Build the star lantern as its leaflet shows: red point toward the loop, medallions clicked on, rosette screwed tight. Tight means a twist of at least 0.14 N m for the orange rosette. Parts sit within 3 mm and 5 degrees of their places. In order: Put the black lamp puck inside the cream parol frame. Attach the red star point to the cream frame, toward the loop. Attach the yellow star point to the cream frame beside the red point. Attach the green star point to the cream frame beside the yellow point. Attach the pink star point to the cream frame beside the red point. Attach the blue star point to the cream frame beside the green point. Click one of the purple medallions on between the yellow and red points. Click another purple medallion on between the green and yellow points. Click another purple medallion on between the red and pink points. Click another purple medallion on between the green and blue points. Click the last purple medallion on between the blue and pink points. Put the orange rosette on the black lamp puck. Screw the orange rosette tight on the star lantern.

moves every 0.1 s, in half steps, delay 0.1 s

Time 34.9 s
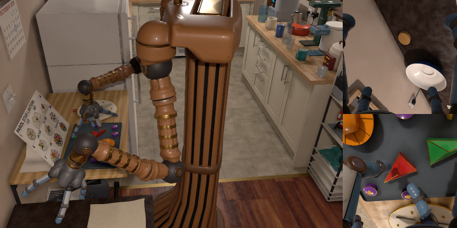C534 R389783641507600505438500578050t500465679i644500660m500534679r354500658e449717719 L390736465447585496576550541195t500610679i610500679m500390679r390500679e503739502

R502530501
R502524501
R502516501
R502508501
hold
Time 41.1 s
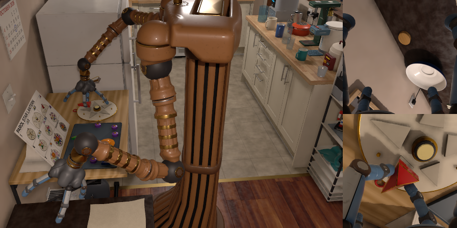C534 R360782711492600499505500400034t500474678i636500665m500527678r361500661e438649753 L390736465447585496576550541195t500610679i610500679m500390679r390500679e503739502

hold
hold
R503498497
hold
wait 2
R502510501
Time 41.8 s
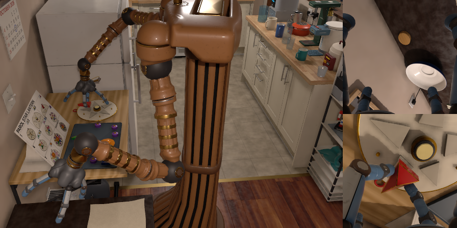C534 R360782710491600500505500400034t500474678i636500665m500527678r361500661e438649753 L390736465447585496576550541195t500610679i610500679m500390679r390500679e503739502

R501522502
R501526502501498502500
R502524499
R502518499
R502512501
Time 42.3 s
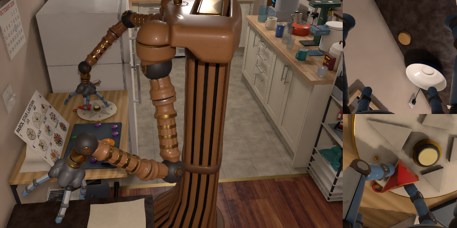C534 R360788711491600499506500400034t500474678i636500665m500527678r361500661e438653752 L390736465447585496577550541195t500610679i610500679m500390679r390500679e503739502

R502510501
R504508499e492506492
R502506499
R502504499
hold
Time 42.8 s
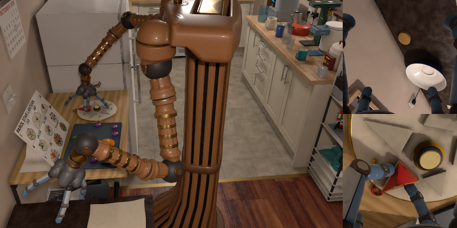C534 R360790711491600500506500400034t500474678i636500665m499527678r361500661e437655751 L390736465447585496576550541195t500610679i610500679m500390679r390500679e503739502

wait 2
R502498501t500508497i502500498m500489495r499500500
Rt500499500i501500500m500499500r499500500
Ri500500501m500501500r501500500
R502498499t500498500i499500501m500501500
Rt500498499m500502499r501500500
Rt500497500m500502500r499500499
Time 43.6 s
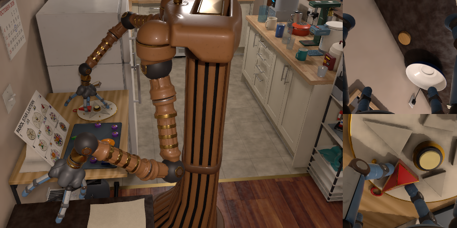C534 R360790711491600500506500400038t500472679i637500665m499529679r362500662e437655752 L390736465447585496576550541195t500610679i610500679m500390679r390500679e503739502

Rt500491500i505500497m500509500r497500499
Rt500491501i507500495m500510501r494500497
Ri507500495r498500500
R502494499t500497500i505500496r495500498
R502474499i504500497
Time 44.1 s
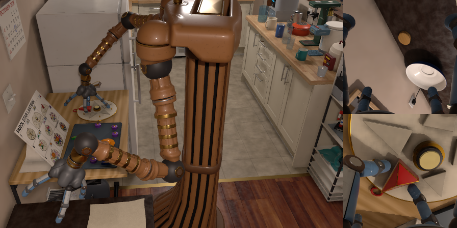C534 R360790711491600500506500400058t500462679i642500660m499539679r358500660e437655752 L390736465447585496576550541195t500610679i610500679m500390679r390500679e503739502

R503448495501502502500
R507424479503512512500i501500499r499500499e506444513
R510414462504522522500
R513428449503524532500
R514448446502522539500i503500497
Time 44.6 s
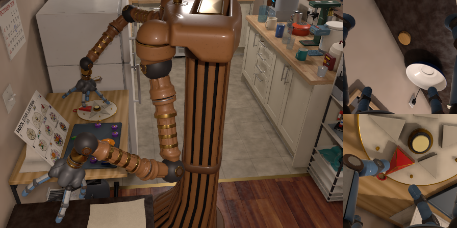C534 R360775706482598503497502400059t500461679i644500659m499539679r355500658e440644755 L390736465447585496576550541195t500610679i610500679m500390679r390500679e503739502

R514460438498524540500
R513466426491526544500i504500496
R513468411485526545500
R515470396478528539500
R514474384469530529500i504500496e527628476
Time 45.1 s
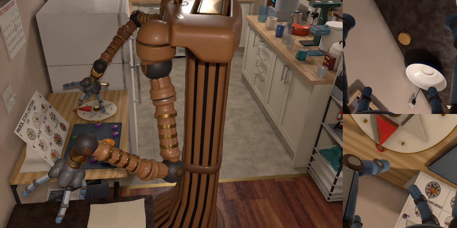C534 R362763688448585507474492404059t500461679i643500660m499539679r354500657e451658761 L390736465447585496577550541195t500610679i610500679m500390679r390500679e503739502

R512482377463528516500e508614462
R511490375460526507500e497604451
R511498375461526500500
R512506377460526497500
R512512378459526493500
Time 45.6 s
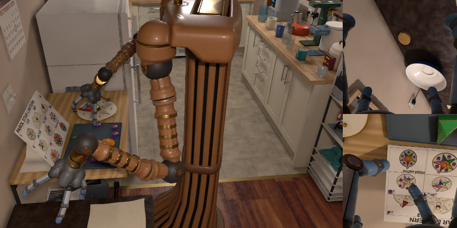C534 R365759655438578496453458422059t500461679i643500660m499539679r354500657e454688750 L390736465447585496577550541195t500610679i610500679m500390679r390500679e503739502

R512518385461528486500e490590418
R508524394469530469500e465566410
R503530406476528457500e448546402
R499534421484528448500e436526401
R499538436493528444500
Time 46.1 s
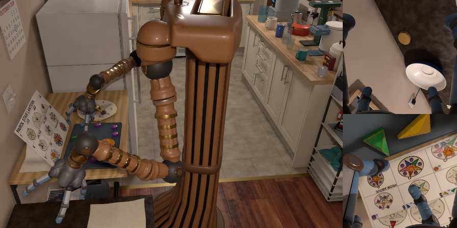C534 R367765624454588485424453455059t500461679i643500660m499539679r354500657e447710726 L390736465447585496576550541195t500610679i610500679m500390679r390500679e503739502

R498542449501526442500
R498546461504526447500
R500544477504522462500
R502542491502516479500
R502526499502510493500e491498482
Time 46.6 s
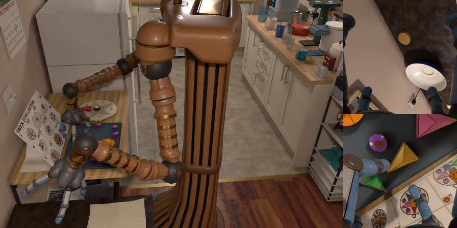C534 R367778611499600491402497479059t500461679i643500660m499540679r354500657e430711701 L389736464447585496577550541195t500610679i610500679m500390679r390500679e503739502

hold
hold
hold
R500508500500498500500t500502500i503500497m501497499
R499520498t500507500m501491499
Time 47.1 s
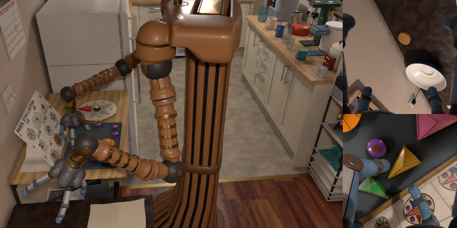C534 R367781610502600492401500483059t500461679i643500660m499540679r354500657e430711699 L390736465447585496576550541195t500610679i610500679m500390679r390500679e503739502

R502528499498498501500t500511500m500488500
R502530501t500501500m500498500
R503528503t500506497i502500499m500491496r503500503
R502524501t500503500i504500497m500497500r499500500
R502516501t500504499i503500497m500494498r501500501
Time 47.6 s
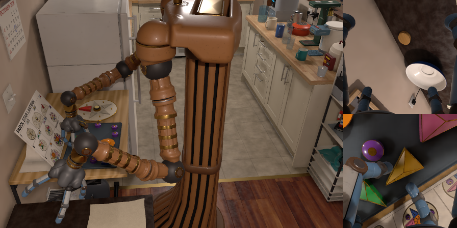C534 R367788610502600491402500482044t500468678i642500661m500531678r354500658e431713698 L390736465447585496576550541195t500610679i610500679m500390679r390500679e503739502

R502508501t500507498i499500501m500489496r504500504
Rt500501501i501500499m500499501r500500499
Rt500502500i502500498m500498500r498500498
Rt500506498i499500501m500492497r501500500
Rt500500501i503500498m500501501r498500498
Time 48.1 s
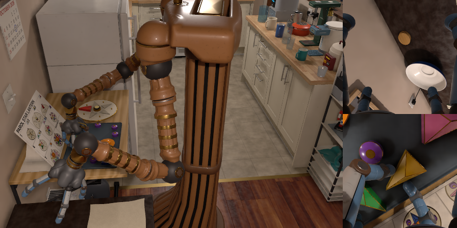C534 R367791610502600491402500482030t500474678i643500660m500524677r356500659e432714697 L390736465447585496577550541195t500610679i610500679m500390679r390500679e503739502

Rt500503499i501500499m500495498r503500502
Ri496500503r507500505
Rt500507497i493500506m500491496
Rt500509496i492500506m500488494r508500506
Rt500509496i495500504m500488494r508500505
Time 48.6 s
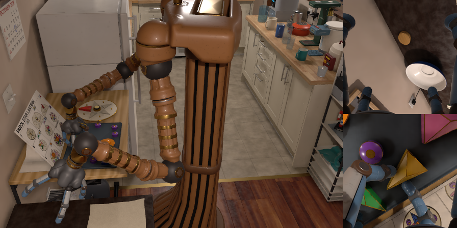C534 R367791610502600491402500482021t500478676i636500666m500518675r363500664e432714697 L390736465447585496576550541195t500610679i610500679m500390679r390500679e503739502

Rt500509495i495500503m500487493r508500505
Rt500510495i494500504m500487493r508500505
Rm500486493r506500504
Ri494500504r506500504
Rt500510495m500485492r506500504
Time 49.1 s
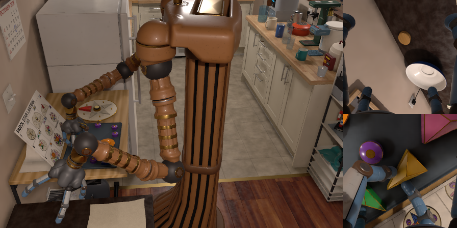C534 R367791610502600491402500482019t500479676i629500671m500518675r373500670e432714697 L390736465447585496576550541195t500610679i610500679m500390679r390500679e503739502

Rt500511494m500484491r506500504
Rt500512494i499500500r507500504
Rr508500504
hold
Ri497500501
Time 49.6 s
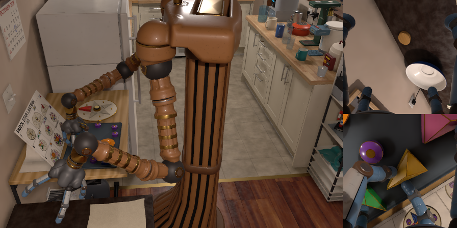C534 R367791610502600491402500482019t500479677i624500674m500517675r379500675e432714697 L390736465447585496576550541195t500610679i610500679m500390679r390500679e503739502

Ri495500502m500483491
Ri503500497r493500496
Ri503500497m500483490r491500495
Rr490500495
Ri506500496r491500494
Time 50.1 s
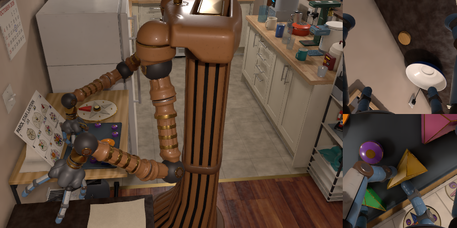C534 R367791610502600491402500482019t500479677i624500672m500517676r373500671e432714697 L390736465447585496576550541195t500610679i610500679m500390679r390500679e503739502

R503498503500500500500i507500495r493500495
Ri507500495
Ri507500495r493500495
Ri508500495r493500495
hold
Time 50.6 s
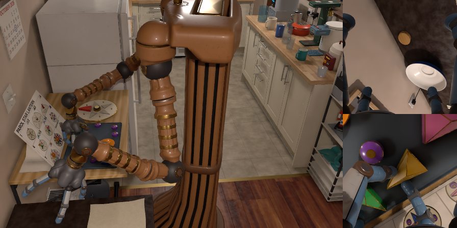C534 R367791610502600491402500482019t500479677i633500666m500517676r365500665e432714697 L390736465447585496576550541195t500610679i610500679m500390679r390500679e503739502

hold
R502476501
R502450506501498502500e487482512
R504430514506486509500e480470524
R506422521513472517500e477462531
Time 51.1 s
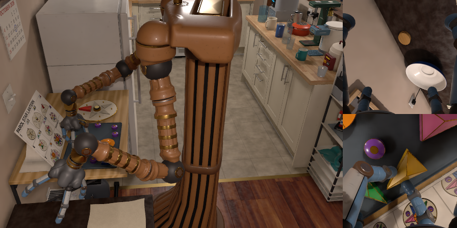C534 R367784611500600492402499480019t500479677i638500663m500517676r361500662e431713699 L390736465447585496576550541195t500610679i610500679m500390679r390500679e503739502

R508430529521462525500e475456532
R509442535532458533500e473452530
R512454536539458535500e468448521
R510462543544458532500e462442514
R507468550548458524500e458436507
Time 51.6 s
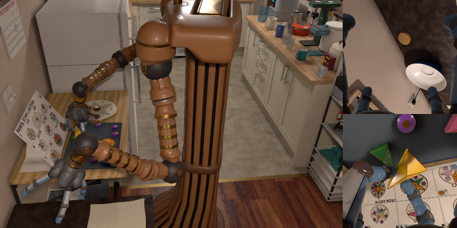C534 R368768620472595514419484444018t500479677i638500663m500517676r360500662e425701708 L390736465447585496576550541195t500610679i610500679m500390679r390500679e503739502

R508472554550458517500e459434501
R506476561550458509500e461430500
R506480569549458499500e464428506
R504482576546458485500e472426518
R504484582541456474500e481422528
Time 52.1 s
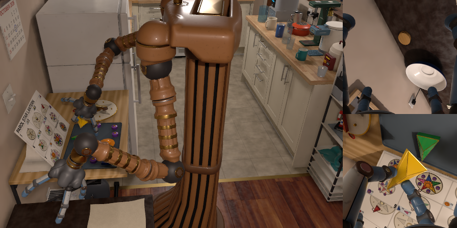C534 R369761637453580537450511414018t500479677i638500663m500517676r360500662e415682711 L390736465447585496576550541195t500610679i610500679m500390679r390500679e503739502

R502490584537456469500e489424534
R502496582536458465500e492428533
R503500580534458464500e493426529
R503504580532456464500
R503510578527456462500
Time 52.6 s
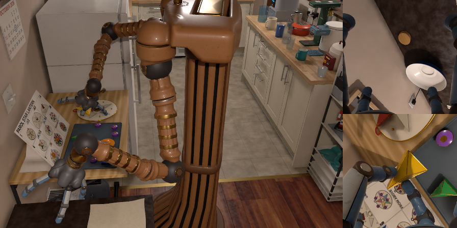C534 R369760662459579546504552415018t500479677i638500663m500517676r360500662e412658721 L390736465447585496576550541195t500610679i610500679m500390679r390500679e503739502

R502514576522456459500
R501518572515456455500
R501520566505456451500
R498522561493456452500
R498526554485456454500
